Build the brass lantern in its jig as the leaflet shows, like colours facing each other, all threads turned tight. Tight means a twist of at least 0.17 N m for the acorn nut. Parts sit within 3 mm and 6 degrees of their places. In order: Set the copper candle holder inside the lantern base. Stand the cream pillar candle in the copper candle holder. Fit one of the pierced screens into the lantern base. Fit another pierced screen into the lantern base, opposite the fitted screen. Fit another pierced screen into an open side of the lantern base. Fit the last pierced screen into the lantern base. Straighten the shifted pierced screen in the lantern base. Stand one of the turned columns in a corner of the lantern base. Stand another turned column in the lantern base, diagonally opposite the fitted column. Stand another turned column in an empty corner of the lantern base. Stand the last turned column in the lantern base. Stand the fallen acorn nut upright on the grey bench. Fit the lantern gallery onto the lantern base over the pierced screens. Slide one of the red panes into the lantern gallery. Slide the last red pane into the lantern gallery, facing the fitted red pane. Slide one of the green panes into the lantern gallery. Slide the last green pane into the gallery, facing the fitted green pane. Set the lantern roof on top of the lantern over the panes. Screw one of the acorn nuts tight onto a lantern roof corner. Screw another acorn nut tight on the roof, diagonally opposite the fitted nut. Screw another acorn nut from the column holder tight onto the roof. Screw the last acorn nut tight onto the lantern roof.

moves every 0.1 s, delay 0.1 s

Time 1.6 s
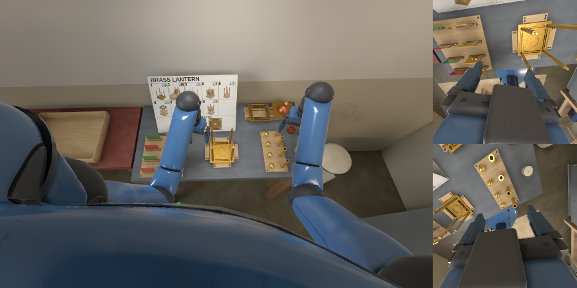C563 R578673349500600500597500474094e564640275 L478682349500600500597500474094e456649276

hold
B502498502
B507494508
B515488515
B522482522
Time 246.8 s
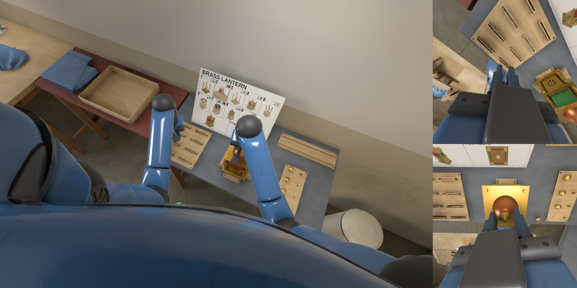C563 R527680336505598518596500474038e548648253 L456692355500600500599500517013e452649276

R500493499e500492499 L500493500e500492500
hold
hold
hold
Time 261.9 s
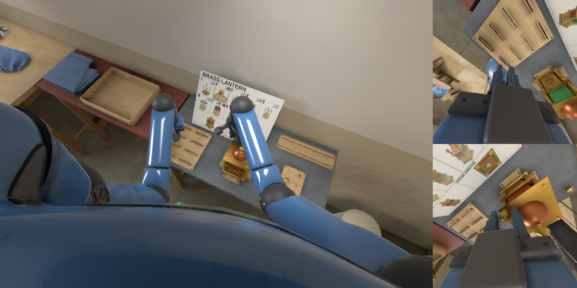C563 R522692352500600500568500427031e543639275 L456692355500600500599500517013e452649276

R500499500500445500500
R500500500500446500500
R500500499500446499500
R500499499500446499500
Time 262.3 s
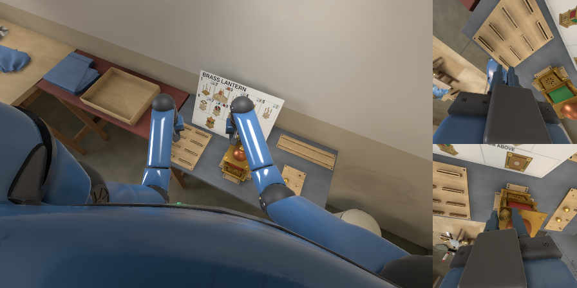C563 R522691352500600501599499513031e543639275 L456692355500600500599500517013e452649276

R500499500499446500500
R500500500499445500500
R500500500500446500500
R500500500500446500500
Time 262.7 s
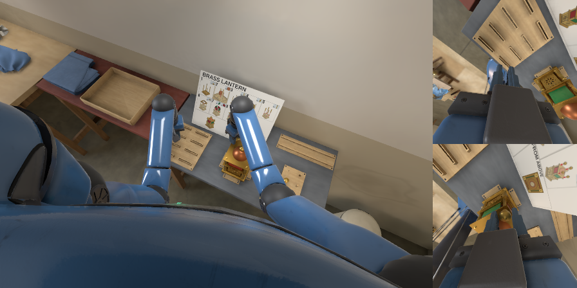C563 R522691351500600500557500582031e543639275 L456692355500600500599500517013e452649276

R500499500500446500500
R500499500500446500500
R500500500500445500500
R500500500500445500500
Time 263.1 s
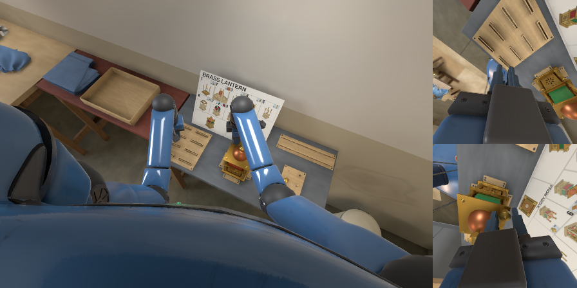C563 R522691352500600500488500599031e543639275 L456692355500600500599500517013e452649276

R500499500500446500500
R500499500500446499500
R500499500500446499500
R500500499500448500489
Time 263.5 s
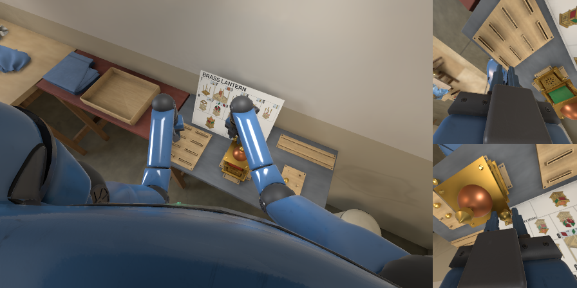C563 R522691352501600500418501557031e543639275 L456692355500600500599500517013e452649276

R500500499500460500500
R500500500500474500500
R500499500500487500500
hold
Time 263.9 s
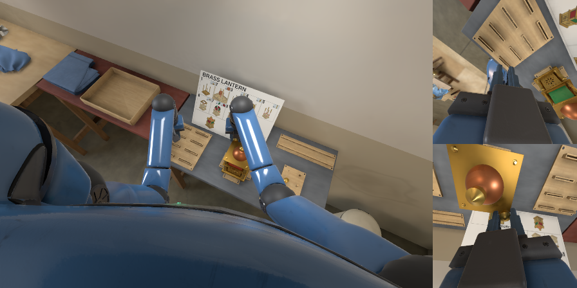C563 R522691352501600500400501508024e543639275 L456692355500600500599500517013e452649276

hold
R500499500500500500495
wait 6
R500499500500524500500
R500499500500547500500
R500499500500553500500
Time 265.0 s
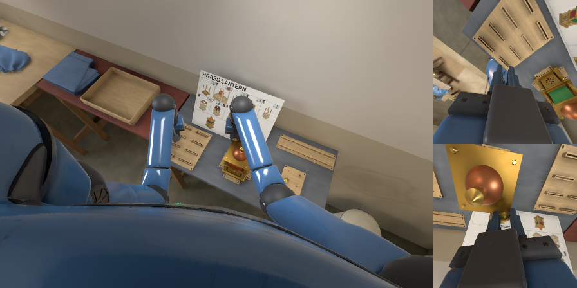C563 R522691352501600500402501521024e543639275 L456692355500600500599500517013e452649276

R501499500501554500500
R501499500501555500500
R501499500500555500500
R500499500500554500500
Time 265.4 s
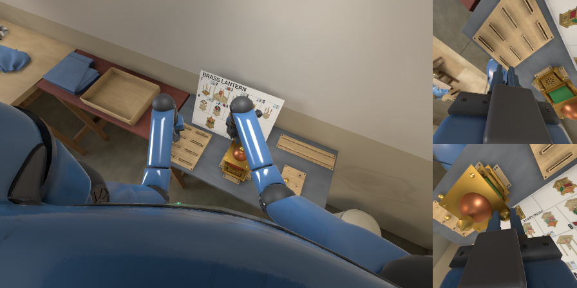C563 R522691351501600500450500586024e544639275 L456692355500600500599500517013e452649276

R500499500501554500500
R501499499501554500500
R501499499500554500500
R501499499500555500500
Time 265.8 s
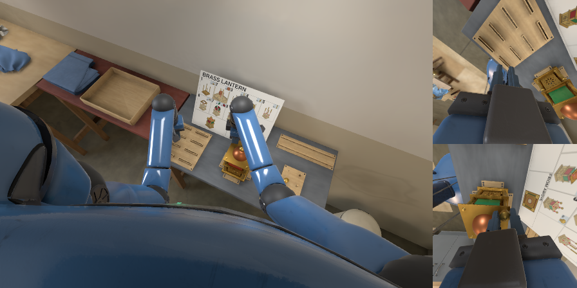C563 R522691351500600500530499595024e543639275 L456692355500600500599500517013e452649276

R501499499500555500500
R500499499500554500500
R500499499500554500500
R500499499501554500500
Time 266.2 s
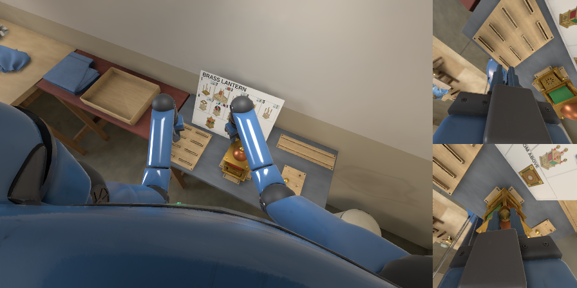C563 R522691351501600500595499532024e543639275 L456692355500600500599500517013e452649276

R501499499501555500500
R500499499500555500500
R500499499500554500500
R500499499500554501500
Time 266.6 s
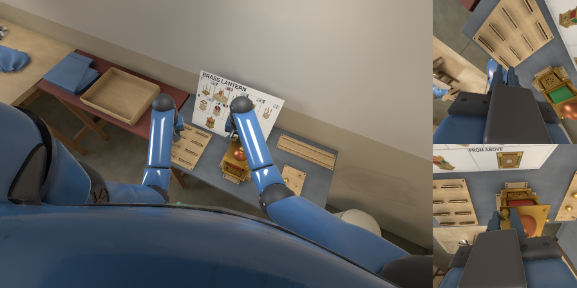C563 R522691351501600500591499460024e543639275 L456692355500600500599500517013e452649276

R500499499500554501500
R500499499500554500500
R500499499501554500500
R500499499501555500500
